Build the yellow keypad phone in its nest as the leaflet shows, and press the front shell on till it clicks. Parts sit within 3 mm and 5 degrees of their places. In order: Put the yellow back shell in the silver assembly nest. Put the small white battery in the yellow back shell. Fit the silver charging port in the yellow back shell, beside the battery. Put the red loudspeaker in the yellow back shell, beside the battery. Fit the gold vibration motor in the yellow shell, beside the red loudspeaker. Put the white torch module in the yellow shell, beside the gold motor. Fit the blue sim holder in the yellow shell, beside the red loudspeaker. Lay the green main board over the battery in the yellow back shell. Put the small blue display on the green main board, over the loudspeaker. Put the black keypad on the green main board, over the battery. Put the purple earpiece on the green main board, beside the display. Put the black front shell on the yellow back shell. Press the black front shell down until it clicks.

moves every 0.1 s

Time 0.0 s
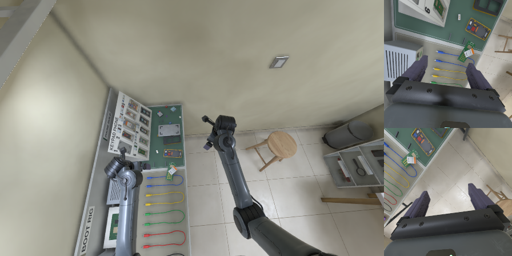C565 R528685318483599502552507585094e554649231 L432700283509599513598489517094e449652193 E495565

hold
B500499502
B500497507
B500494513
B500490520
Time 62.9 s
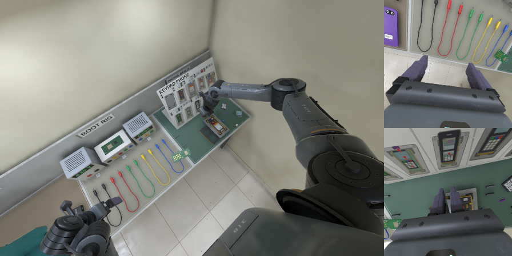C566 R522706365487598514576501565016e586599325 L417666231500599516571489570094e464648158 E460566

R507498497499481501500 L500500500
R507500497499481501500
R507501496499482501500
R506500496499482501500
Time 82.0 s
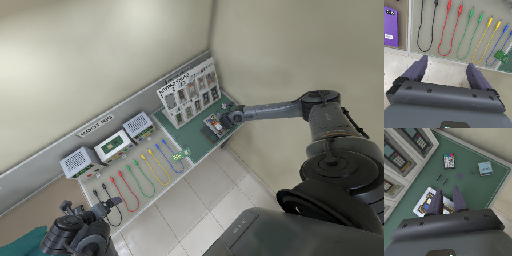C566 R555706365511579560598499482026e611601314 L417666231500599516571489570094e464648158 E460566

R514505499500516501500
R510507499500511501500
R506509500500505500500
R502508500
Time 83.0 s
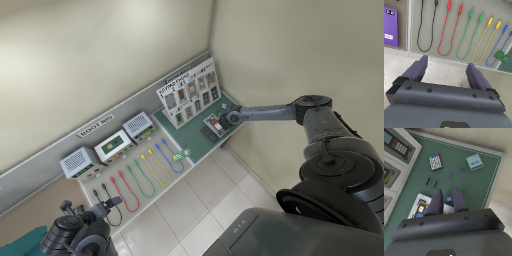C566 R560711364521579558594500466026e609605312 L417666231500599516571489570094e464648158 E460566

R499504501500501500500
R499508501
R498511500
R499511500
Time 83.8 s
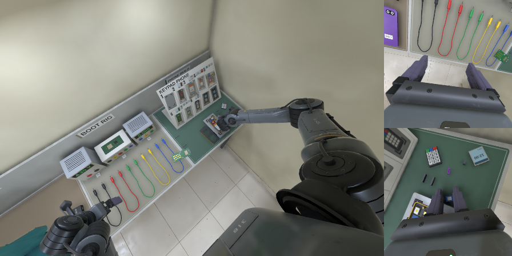C566 R559717365521579557594500465026e605609312 L417666231500599516571489570094e464648158 E460566

hold
hold
R500500500500501500489
hold
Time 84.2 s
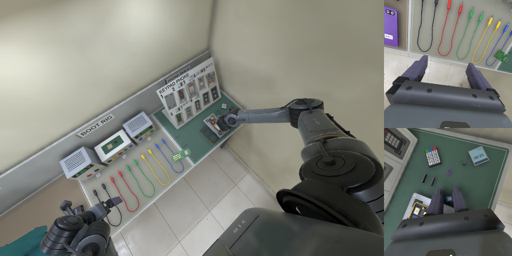C566 R559717365522579557593500464026e605609312 L417666231500599516571489570094e464648158 E460566

hold
hold
hold
hold
R500495500500500500497
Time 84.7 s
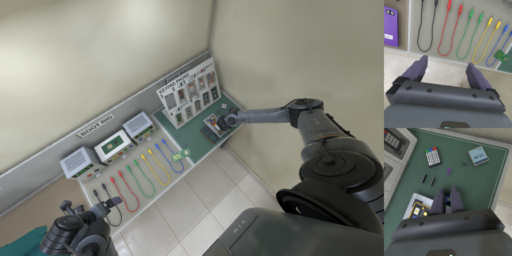C566 R559717365522579557593500464017e605609312 L417666231500599516571489570094e464648158 E460566

R500488500
R498477500500501499500
R495470500500504499500e502493503
R486476500500510499500
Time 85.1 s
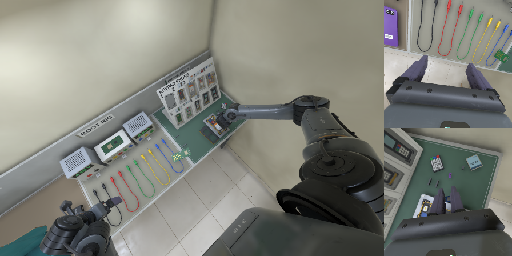C566 R558708364524579557593500462017e607607312 L417666231500599516571489570094e464648158 E460566

R478487500499515499500
R473496497498518498500
R473500497499519498500
R473502498499519498500
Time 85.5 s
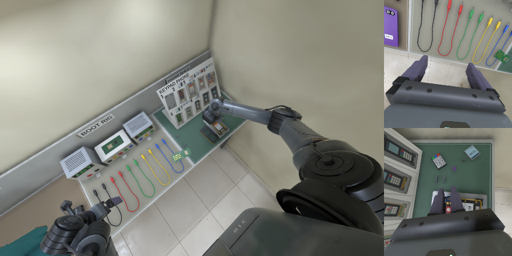C566 R547705364538579548580497440017e591621309 L417666231500599516571489570094e464648158 E460566

R474504498498518498500e448530484
R478510496498514498500
R485515496499509498500
R492512500501505499500
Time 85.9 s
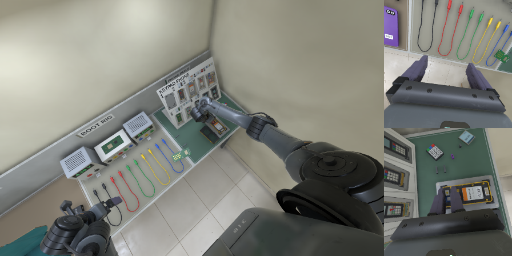C566 R538708363549579536565494425017e573628306 L417666231500599516571489570094e464648158 E460566

R497509501
R499507500
R500506500
hold
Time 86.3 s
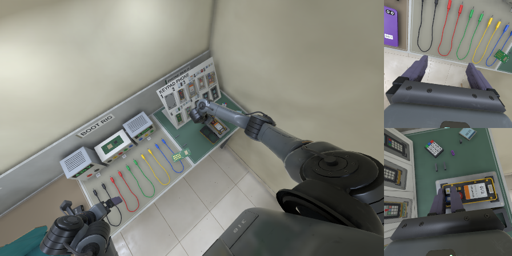C566 R537712363550579536564494424017e570628306 L417666231500599516571489570094e464648158 E460566

hold
R500500500
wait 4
R500501500
hold
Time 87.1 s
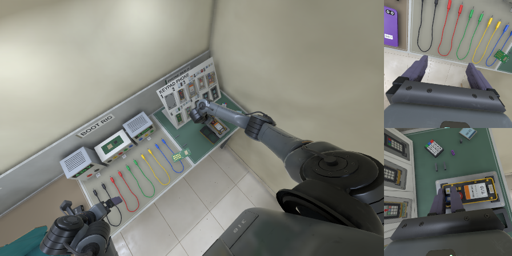C566 R537712363550579536564494424017e571628306 L417666231500599516571489570094e464648158 E460566

R499502500499500500500
R499503500
hold
hold
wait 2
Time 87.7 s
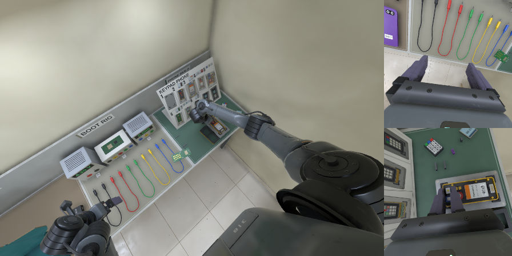C566 R537713363550579535564494424017e570628306 L417666231500599516571489570094e464648158 E460566

hold
R500500500500500500503
hold
hold
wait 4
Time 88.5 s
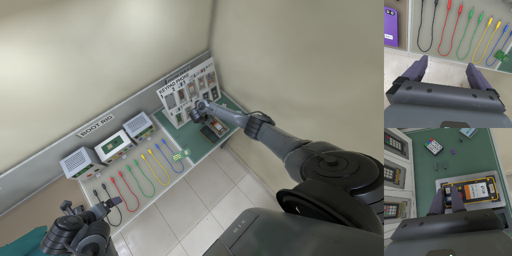C566 R537713363550579535564494424020e570628306 L417666231500599516571489570094e464648158 E460566

R500495500
R500490500
R500487500
R500488500
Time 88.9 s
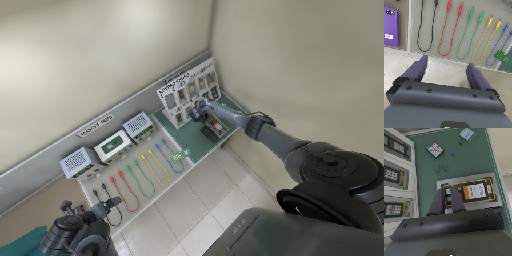C566 R537710363550579535564494424020e571628306 L417666231500599516571489570094e464648158 E460566

R500493500
hold
hold
hold
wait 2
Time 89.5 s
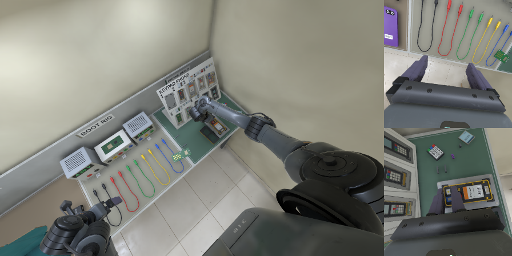C566 R537708363550579535564494424020e571629305 L417666231500599516571489570094e464648158 E460566

Re507506493
Re511509488
Re511508489
Re510507491
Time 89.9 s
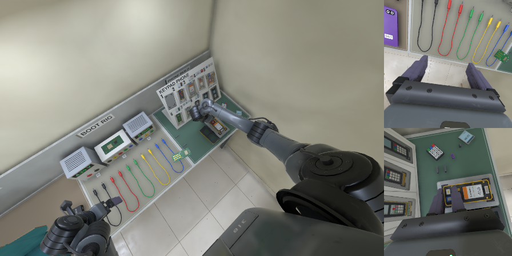C566 R537708363550579535564493424020e574632301 L417667231500599516571489570094e464648158 E460566

R500500500e509506492
Re509505493
Re508504493
R499498499501500500539
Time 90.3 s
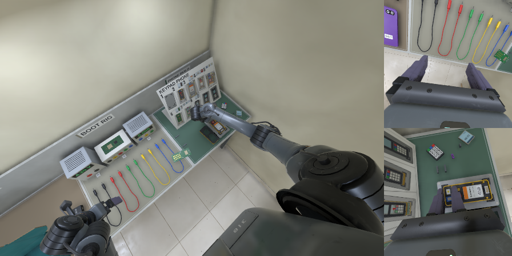C566 R537708363550579535564493423020e577634298 L417666231500599516571489570094e464648158 E460566

R498495496
R492493491500501501500
R486494483500502501500
R480496475500503501500
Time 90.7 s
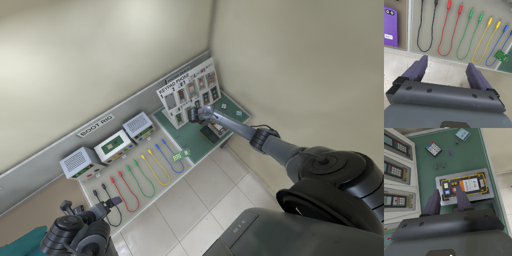C566 R532705357550579535562495422046e577636295 L417666231500599516571489570094e464648158 E460566

R475498468500504501500
R472500465500504501500
R471501463500504501500
R473501466500504501500
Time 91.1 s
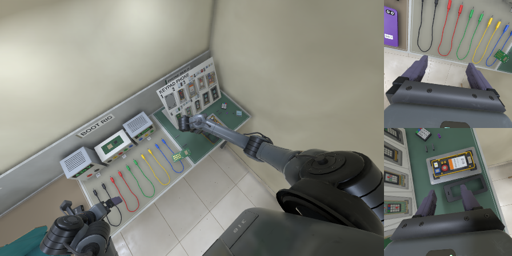C566 R520705342551580532558496418059e571640288 L417666231500599516571489570094e464648158 E460566

R477502472500503501500
R483503480500502501500
R490503488
R495502493500501500500
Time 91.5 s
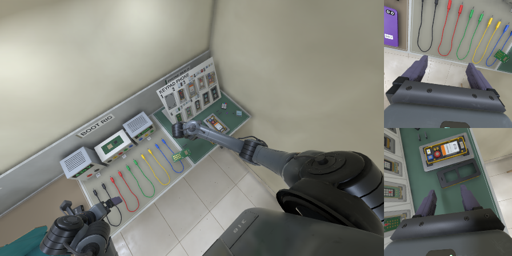C566 R514706334551581530555496417059e566642285 L417666231500599516571489570094e464648158 E460566

hold
R500501500
hold
hold
hold
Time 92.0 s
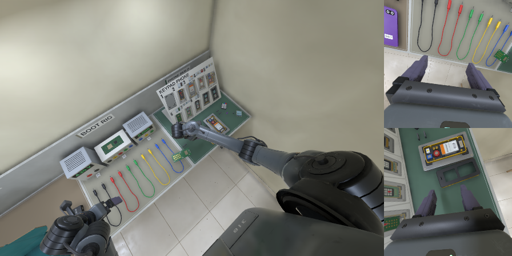C566 R513706334551581530555496417059e566642285 L417666231500599516571489570094e464648158 E460566

Re506499502
hold
Re506498504
hold
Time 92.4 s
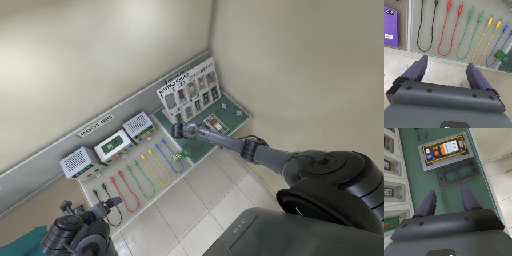C566 R513706334551581530555496417059e567641286 L417666231500599516571489570094e464648158 E460566

hold
R497498496e502497505
R493496490500501501500
R486497482501502501500
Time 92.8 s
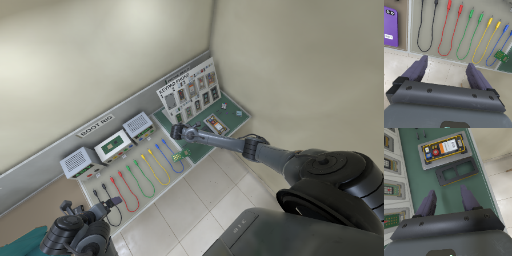C566 R512705332551581530555497416059e568641287 L417666231500599516571489570094e464648158 E460566

R478498473501503501500
R471499466500504501500
R468500461500504502500
R468501459501505502500
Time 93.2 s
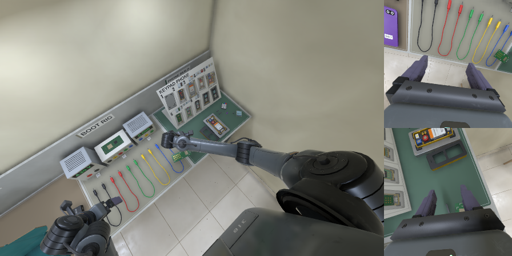C566 R500705317550582528550498414059e560642283 L417666231500599516571489570094e464648158 E460566

R470502461501505502500
R475504469500504501500e476499491
R482508477e480498494
R490509487500501501500
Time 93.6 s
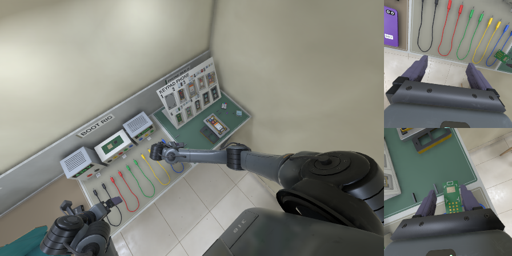C566 R490706304551582526545500411059e549642279 L417666231500599516571489570094e464648158 E460566

R495508494
R499507498
R500506500
hold
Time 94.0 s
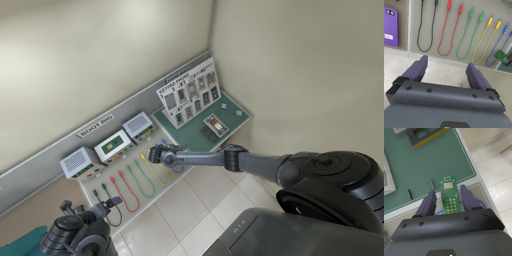C566 R488710302550583525545500411059e547642278 L417666231500599516571489570094e464648158 E460566

R500501500
hold
hold
hold
R500505500
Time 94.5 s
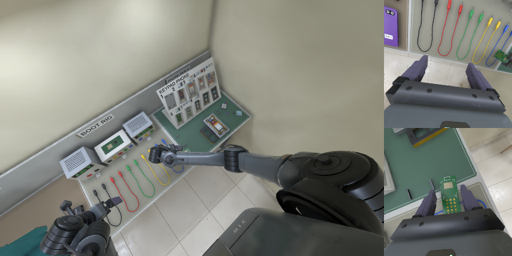C566 R488710302550583525545500411059e547642278 L417666231500599516571489570094e464648158 E460566

R500511500499500499500
R499513499
R499513500
R500512500
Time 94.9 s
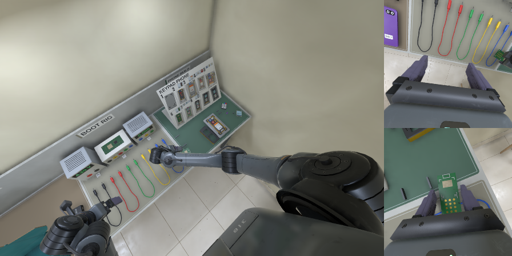C566 R488716302551583524545499411059e545642276 L417666231500599516571489570094e464648158 E460566

R500509500
R500505500
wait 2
R500500500500500500489
hold
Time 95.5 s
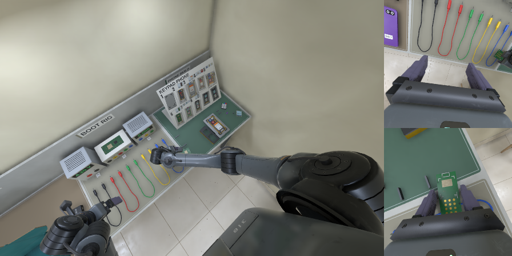C566 R488718302551583525545499411059e544642275 L417666231500599516571489570094e464648158 E460566

hold
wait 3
R500500500500500500497
hold
hold
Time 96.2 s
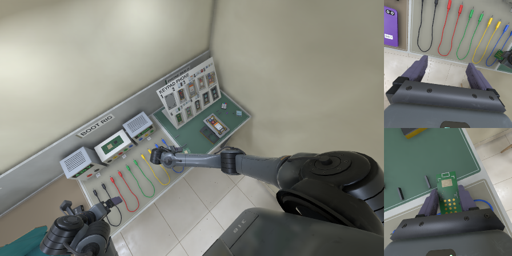C566 R488718302551583525545499411050e544642275 L417666231500599516571489570094e464648158 E460566

R500495500
R500488500
R501477500
R502469501500499500500
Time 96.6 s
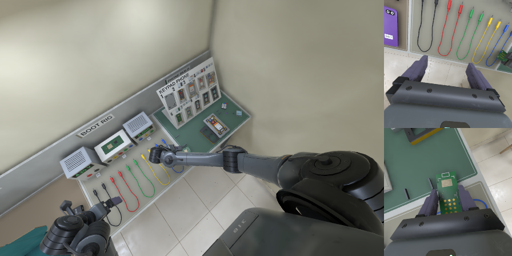C566 R488713302551583525545499411050e546642277 L417666231500599516571489570094e464648158 E460566

R506469506500494500500
R512476512500488500500
R517487516500484499500
R518496517500483499500
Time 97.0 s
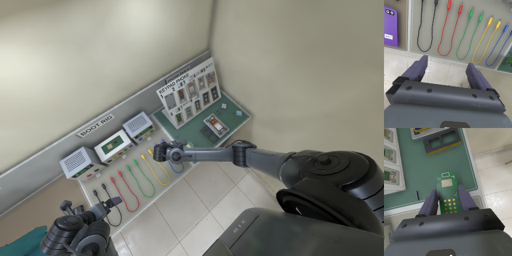C566 R492702306546583532559499419050e556642283 L417666231500599516571489570094e464648158 E460566

R518500518501482500500
R518501518501482500500
R518501517500482499500
R518500517500482500500
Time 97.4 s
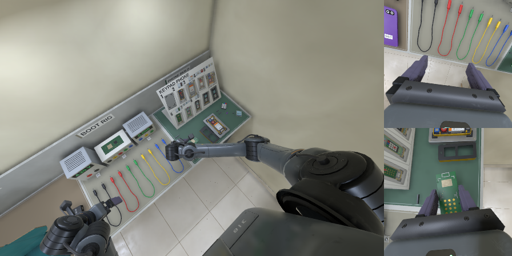C566 R501702315534582546581499441050e570640288 L417666231500599516571489570094e464648158 E460566

R518500517500482500500
R519500518500483500500
R518500518500483500500
R518501517501482500500
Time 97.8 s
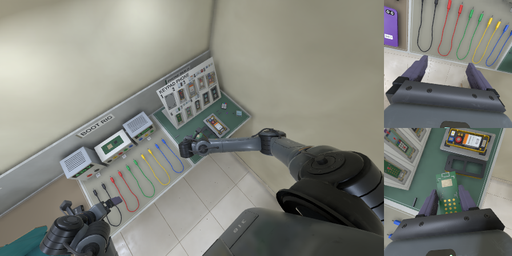C566 R509702322521582553594500465050e584636293 L417666231500599516571489570094e464648158 E460566

R518501517501482500500
R518500518500482500500
R518500518500482500500
R518500517500482500500e529475513
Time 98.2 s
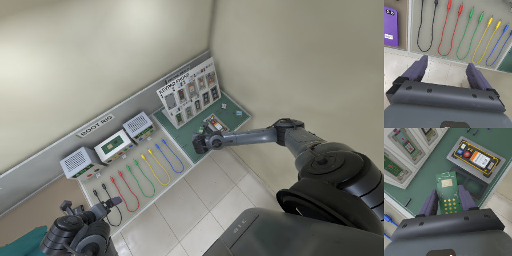C566 R518703330505582558600499492050e598626300 L417666231500599516571489570094e464648158 E460566

R518500517500482500500e528474511
R518501517500482500500e526472512
R518500517500482501500e523470513
R518500518500482501500
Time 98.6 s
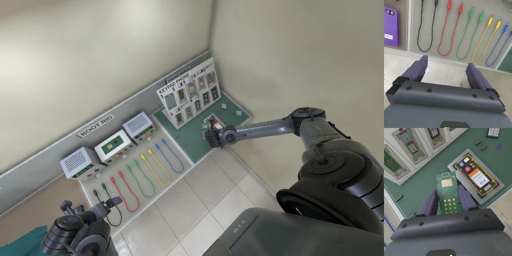C566 R525703338488582557598500520050e609614305 L417666231500599516571489570094e464648158 E460566

R518500518500482500500
R518500517501482500500
R518500517501482500500
R518501518500482500500
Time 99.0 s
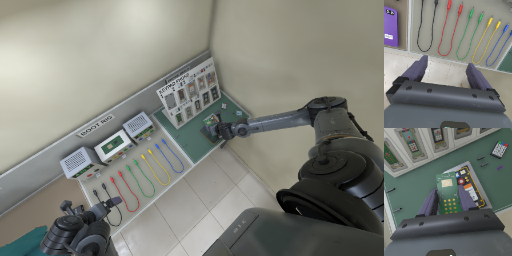C566 R534703345474581552589499546050e617602308 L417666231500599516571489570094e464648158 E460566

R519505519500483501500
R520509518500485501500
R517512514500489500500
R511513510500494500500
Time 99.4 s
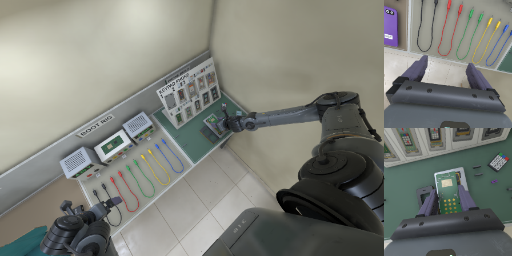C566 R541707353463581546578500563050e621596309 L417666231500599516571489570094e464648158 E460566

R506510506500497500500
R503507503
R501506502
R500505501
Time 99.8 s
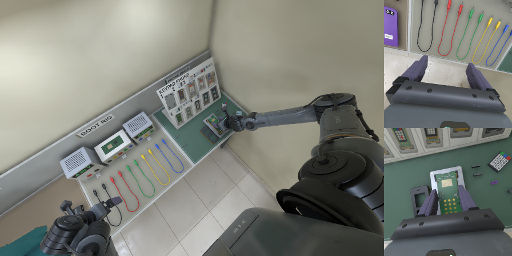C566 R543710354463581545577500564050e620598309 L417666231500599516571489570094e464648158 E460566

R500503500
hold
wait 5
R500501500
R500502500500499500500
